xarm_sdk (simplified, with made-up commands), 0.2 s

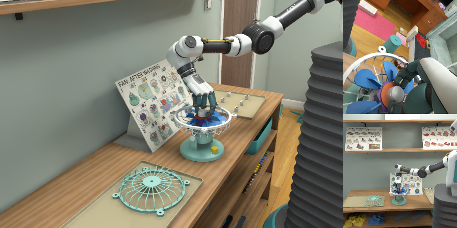R 541 -297 169, 0 0 -100, -14 99 0, 37, tips 15 21 124, 24 73 125, 6 72 125, -10 40 66, -21 39 59. Base. Camera 1281 449 627, -57 -71 -41, -78 63 -2
arm.set_servo_cartesian([541.0, -297.3, 168.7, 179.9, 0.1, -172.0])
arm.set_gripper_position(323)
arm.move_thumb(15.3, 21.0, 124.3)
arm.move_index(24.0, 72.6, 125.3)
arm.move_middle(6.1, 72.5, 125.2)
arm.move_ring(-9.9, 40.3, 66.1)
arm.move_little(-21.0, 39.4, 59.3)
base.move(0.0, 0.0, 0.0)

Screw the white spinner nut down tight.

arm.set_servo_cartesian([541.6, -297.0, 168.8, 179.9, 0.1, -172.2])
arm.set_gripper_position(299)
arm.move_thumb(15.4, 23.5, 124.4)
arm.move_index(24.0, 70.1, 125.3)
arm.move_middle(6.1, 69.9, 125.2)
arm.move_ring(-10.0, 40.3, 65.5)
arm.move_little(-21.5, 39.5, 58.7)
base.move(0.1, 0.1, 0.0)
